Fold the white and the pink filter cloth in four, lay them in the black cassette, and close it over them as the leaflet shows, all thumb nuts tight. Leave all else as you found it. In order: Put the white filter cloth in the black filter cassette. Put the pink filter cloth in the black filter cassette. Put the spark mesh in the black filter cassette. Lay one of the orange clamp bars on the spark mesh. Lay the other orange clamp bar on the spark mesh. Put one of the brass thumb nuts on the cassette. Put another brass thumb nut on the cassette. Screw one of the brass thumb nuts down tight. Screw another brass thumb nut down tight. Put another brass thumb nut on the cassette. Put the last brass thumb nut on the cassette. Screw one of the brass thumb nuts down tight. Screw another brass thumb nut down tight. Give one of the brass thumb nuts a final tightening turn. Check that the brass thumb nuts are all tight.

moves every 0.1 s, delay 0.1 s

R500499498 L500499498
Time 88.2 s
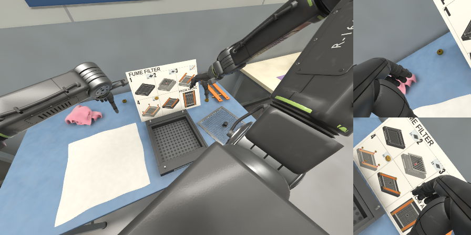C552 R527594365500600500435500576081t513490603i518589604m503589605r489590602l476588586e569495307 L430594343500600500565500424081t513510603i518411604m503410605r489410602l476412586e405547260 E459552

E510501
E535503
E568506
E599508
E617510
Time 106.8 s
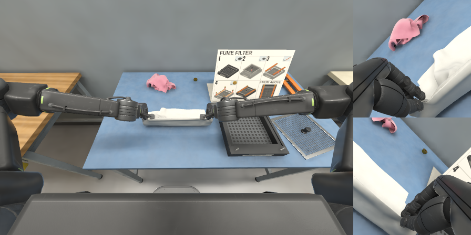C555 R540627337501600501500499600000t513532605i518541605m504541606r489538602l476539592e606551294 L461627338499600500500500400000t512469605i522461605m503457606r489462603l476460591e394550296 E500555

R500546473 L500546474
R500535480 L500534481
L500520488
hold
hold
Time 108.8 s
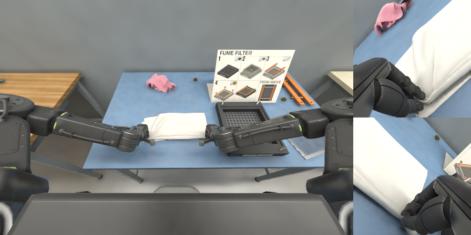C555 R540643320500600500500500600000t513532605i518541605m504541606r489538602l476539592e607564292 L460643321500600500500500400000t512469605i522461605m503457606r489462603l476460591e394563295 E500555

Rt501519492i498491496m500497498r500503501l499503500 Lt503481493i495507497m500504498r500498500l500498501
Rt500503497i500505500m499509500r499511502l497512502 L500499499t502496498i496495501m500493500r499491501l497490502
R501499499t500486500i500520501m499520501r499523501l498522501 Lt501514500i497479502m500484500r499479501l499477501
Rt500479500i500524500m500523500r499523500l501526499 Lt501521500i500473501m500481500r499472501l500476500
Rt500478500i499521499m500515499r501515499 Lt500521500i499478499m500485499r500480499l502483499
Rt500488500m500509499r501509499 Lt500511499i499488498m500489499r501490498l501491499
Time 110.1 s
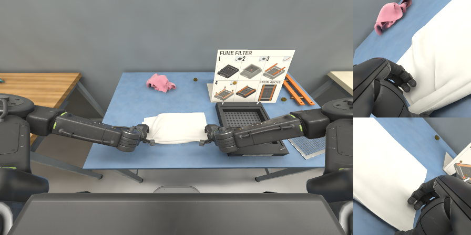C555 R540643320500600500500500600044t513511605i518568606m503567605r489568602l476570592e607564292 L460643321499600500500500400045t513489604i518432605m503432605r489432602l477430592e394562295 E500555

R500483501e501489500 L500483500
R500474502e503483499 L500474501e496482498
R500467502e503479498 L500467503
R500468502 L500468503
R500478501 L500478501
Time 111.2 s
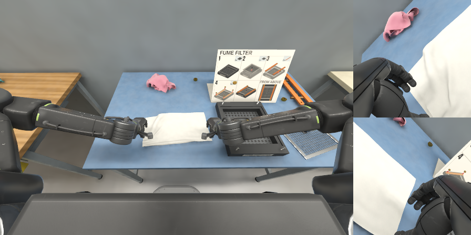C555 R540630321500600500500500600044t513511605i518568606m503567605r489568602l476570592e609556291 L460630322500600500500500400045t513489604i518432605m503432605r489432602l477430592e391554293 E500555

R475497496500472500500 L523498537500529500500e507495507
R465497496500460500500e496497504 L532497553500540499500e512489512
R461497496500456500500e494496506 L536496559500545499500e522484519
R460497496500454501500e491492510 L537496559500547498500e531481525
R460498496500452501500e485485515 L538497554501548498500e536482527
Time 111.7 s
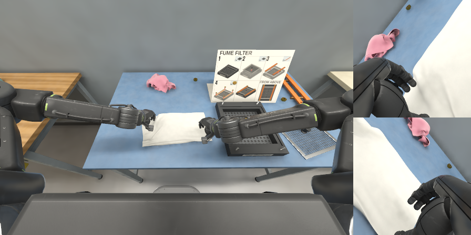C555 R530630321501600500461501592044t513511605i518568606m503567605r489568602l476570592e607554293 L470631337499600498460498408045t513489604i518432605m503432605r489432602l477430592e398550299 E500555

R459503496500450501500e473476523 L539500543501547498500e540489528
R458507497500448501500e461469530 L539504532502545497500e541497526
R458511498500446501500e444462536 L540508521503543497500e535518520
R460513499500448501500e429458537 L539511512503541497500
R468511500500458501500 L531510505502533497500
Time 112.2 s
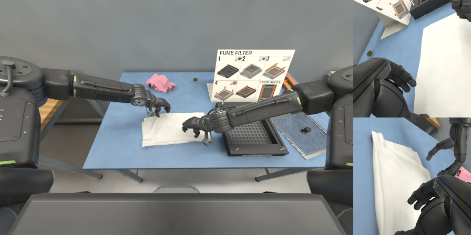C555 R515632319501600500415501552044t513511605i518568606m503567605r489568602l476570592e596546301 L483632350498600498417497445045t513489604i518432605m503432605r489432602l477430592e409548307 E500555

R478508500501471501500 L522508500501524497500
R486505500501481501500 L515505498501516498500
R489503500501486501500 L512504497501512498500
R490503500500487501500 L511503498500510499500
R491504499500488500500e474494506 L509504498500510499500
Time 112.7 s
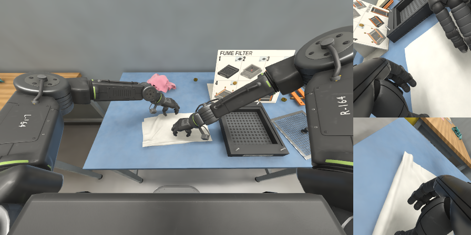C555 R505636320500600501401500511044t513511605i518568606m503567605r489568602l476570592e575535310 L493636352500600500403500477045t513489604i518432605m503432605r489432602l477430592e415561309 E500555

R491504499500488499500e479498505 L509504499500509500500
R492504498500488499500e484502504 L509503499500509500500
R493504498500488499500 L509503499500509500500
hold
R497501499500495500500
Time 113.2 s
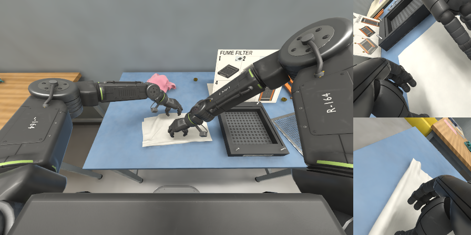C555 R502637319500600500400500496044t513511605i518568606m503567605r489568602l476570592e569534311 L496637352500600499401500488045t513489604i518432605m503432605r489432602l477430592e418564310 E500555

hold
hold
hold
hold
R500509499 L500510499501500501500
R500519500 L500519499
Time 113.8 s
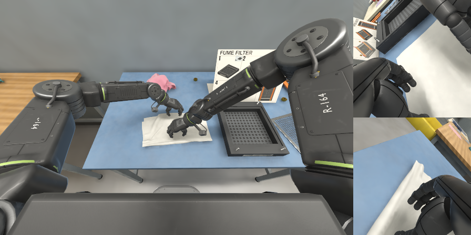C555 R501637319500600500400500491044t513511605i518568606m503567605r489568602l476570592e568535312 L497637352500600499400500491045t513489604i518432605m503432605r489432602l477430592e419565310 E500555

R500523500 L500524498
R500522500 L501521498501501500500
R500514499 L501514499
hold
hold
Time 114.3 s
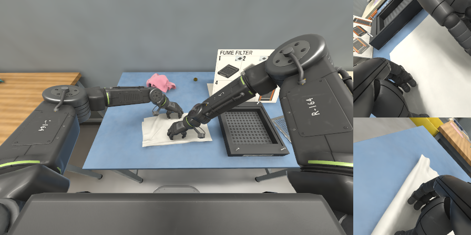C555 R501645320500600500400500491044t513511605i518568606m503567605r489568602l476570592e567542313 L497645352500600500400500492045t513489604i518432605m503432605r489432602l477430592e421570310 E500555

R501502499
hold
Ri500499499m500501500
Rt500503500i500497500m500498501r500497500l500499500 Lt500497500i500502500m500502500r500503500l500503500
Rt500505500i500495500m500495500r500495500l500497500 Lt500494500i500505500m500505500r500505500l500505500
Ri500495500r500495500
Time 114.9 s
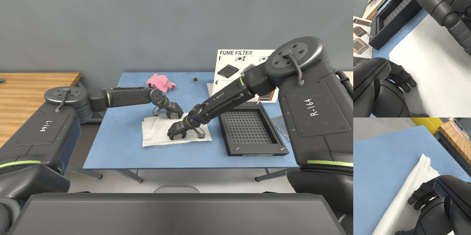C555 R501645320500600500400500491041t513512605i518566605m503566605r489566602l476569592e567542314 L497645352500600500400501492041t513487604i517433605m503434605r489435602l477433592e421570310 E500555

Rt500505500i500495500m500495500r500495500l500497500 Lt500495500m500505500r500504500l500505500
Ri500495500m500495500r500495500l500497500 Lt500496500i500505500m500504500r500504500l500505500
Rt500505500i500495500m500495500r500495500l500497500 Lm500504500r500504500l500505500
Rt500505500i500495500m500495500r500495500l500497500 Lt500497500i500504500m500504500r500504500l500505500
Rt500506500i500495500m500495500r500495500l500497500 Lt500497500i500504500m500504500r500504500l500505500
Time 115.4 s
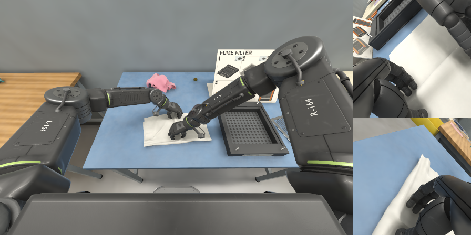C555 R501645320500600500400500491030t512516605i518559605m503558605r489558602l476564592e567542314 L497645352500600500400500492030t513482604i517438605m503441605r489441602l477440592e421570310 E500555

Rt500506500i500495500m500495500r500495500l500496500 Lt500496500i500504500m500504500r500504500l500505500
Rt500506500i500495500m500495500r500495500 Li500504500m500504500r500504500l500505500
Rt500507500i500495500m500495500r500495500l501496500 Lt500496500i500504500m500504500r500504500l500505500
Rt501507500i500495500m500495500r500495500l501495500 Lt500496500i500504500m500505500r500504500l500505500
Rt501507499i500494500m500495500r500495500l500495500 Lt500496500i500504500m500505500r500504500l500505500
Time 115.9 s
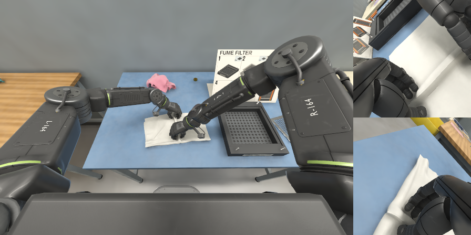C555 R501645320500600500400500491019t512521605i518553605m503552605r489551602l477559592e567542314 L497645352500600500400500492021t513478604i517443605m503446605r489446602l477447592e421570310 E500555

R500502499t501508499i500494500m500495500r500495500l500495500 Lt500496500i500504500m500505500r500504500l500505500
Ri500494500m500495500r500494500l500494500 Lt500496500m500505500r500504500l500505500
Rt500506500i500493500m500495500r500494500l500494500 Lt500496500i500503500m500505500r500504500l500505500
Rt500506500i500493499m500494500r500494500l500494499 Lt500496500i500503501m500505500r500504500l500505500
Rt500507500i500498499m500494500r500495500l500493499 Lt500495500i501503501m500505500r500504500l500505500
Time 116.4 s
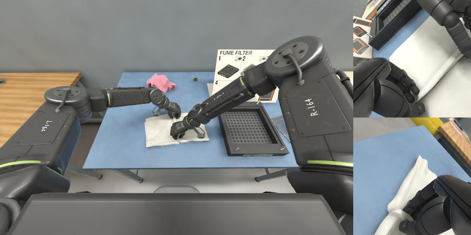C555 R501645320500600500400500491007t512526605i518547607m503545606r489543603l477550592e567542314 L497645352500600500400500492009t513473604i517448605m503454605r489453602l477455592e421570310 E500555

Rt501504499m500493499l500494500 Lt500495500i501504500m500505500r500504500l500505500
Rt502513496i499491497m501496498l500492500 L499502499t500495500i500505500m500506500r500505500
Rt503521493i499487496m501495497 Lt500494500i500505500m500506500r500505500
Rt503527490i499485495m501493496 Lt500493499i500505500r500505500
Rt503526490l501499500 Lt500497499i500507499m500501499
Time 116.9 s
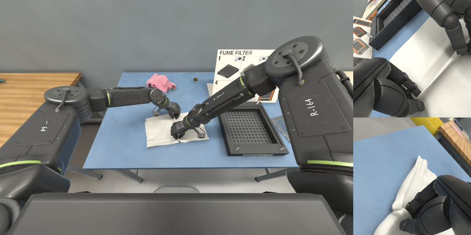C555 R501645320500600501400500491002t512528605i518543606m503543606r489539603l476540592e567542314 L497645352500600501400500492001t513470606i518453606m503459607r489459602l476460592e421570310 E500555

Ri499487494 Li500507498
Lt500491497i499504498m501504498
Lt501483495i499507497m501506498
Lt502476490i499511495m501508496
Lt502475490i499512495m501508496
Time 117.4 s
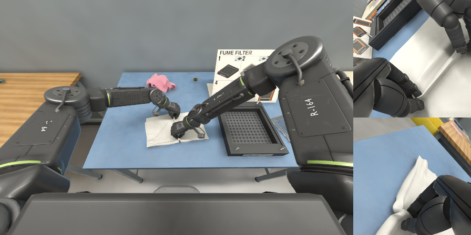C555 R501645320500600501400500491001t510529605i514543605m503542606r489539603l477540592e567542314 L497645352500600500400500492000t514468605i518456606m503460606r489462602l477461592e421570311 E500555

R500501499 L499501499
R500494499 L499495499
R500486499 L499487499e499488502
R500475499 L500476499t501476489e498482503
R500469498 L500469499
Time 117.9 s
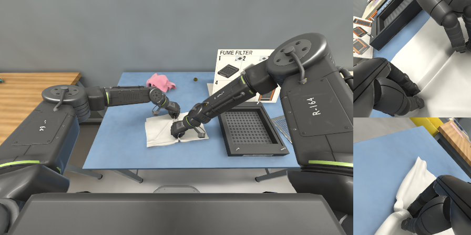C555 R501642320500600500400500491000t510530605i514543605m503543606r489539603l477540592e567539313 L497642352500600500400500492000t514467605i518455606m505460607r489462602l477461592e420567310 E500555

R500475498 L500474498
L500484498
R500494499
hold
hold
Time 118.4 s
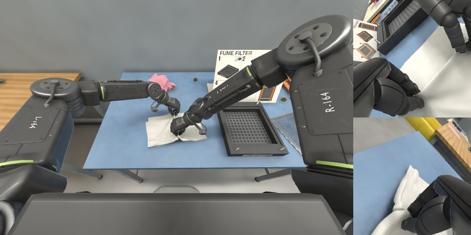C555 R501636320500600500400500491000t510530605i514543605m503543606r489539603l477540592e567533312 L497636352500600500400500492000t514467605i518455606m505460607r489462602l477461592e419564311 E500555

hold
hold
hold
R501500499
L501499499
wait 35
R499496499 L499496499
R495477499t505523491i502487495 L496478499t501478490
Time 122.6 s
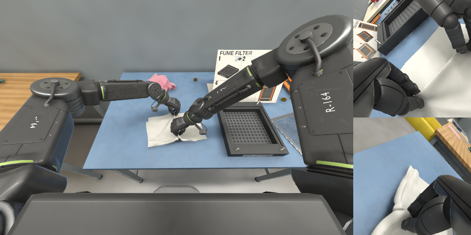C555 R501636320500600500400500491000t510530605i514543605m503543606r489539603l477540592e568533312 L497636352500600500400500492000t514467605i518455606m505460607r489462602l477461592e419563310 E500555

R490456499t504522491m501493496 L492456499t500478491i498512495m499507496
R485439498i502487495 L488439498t500479491e482466495
R480433497t504521492i502488495 L484433498
R473435497499502500500 L478435498500502500500t501480491i500512495
R465440497499504500500 L472440498500504500500t501480492
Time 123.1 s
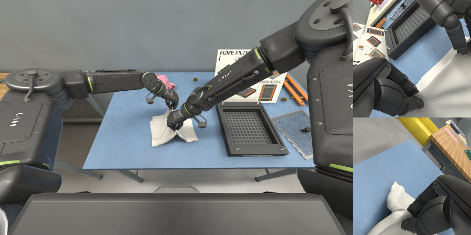C555 R496617320500600501400500492000t510529605i516542605m503542606r489539603l477540592e563515305 L493617352500600501400500492000t513467605i516455606m504461606r489462602l477461592e412552308 E500555

R455448497499507500500 L464447499500506500500i500511496
R450457497500508500500m501494497 L459455499499508500500e476485484
R460471497 L467469498499507500500
R476484497
R491493498500502501500 L492493499
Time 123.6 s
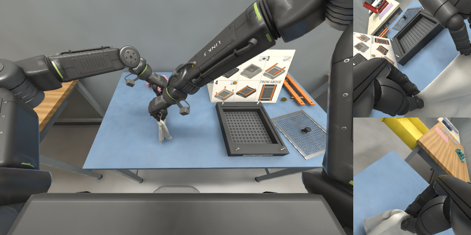C555 R481600319501600500400501499000t511529605i516542605m503542606r489539603l477540592e551504298 L481600352501600501400501499000t514467605i517455606m504461606r489462602l477461592e404547303 E500555

L500498500500501501500
L501499500
hold
hold
hold
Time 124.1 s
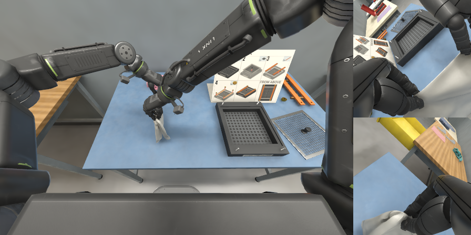C555 R479599319500600500400500501000t511529605i516542605m503542606r489539603l477540592e549503297 L479599352500600501400500501000t514467605i517455606m504461606r489462602l477461592e403546302 E500555

hold
hold
hold
hold
hold
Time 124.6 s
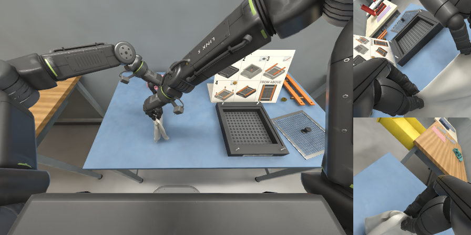C555 R479599319500600500400500501000t511529605i516542605m503542606r489539603l477540592e549503297 L479599352500600501400500501000t514467605i517455606m504461606r489462602l477461592e403546302 E500555

hold
hold
hold
hold
hold
